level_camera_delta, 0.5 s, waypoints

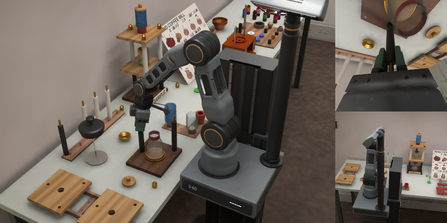R -142 1030 1392, -18 98 -2, 13 0 -99, 21. Base. Camera 2006, -1 57 82, 100 3 0

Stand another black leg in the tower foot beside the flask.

R500500500499500499510 B500500500
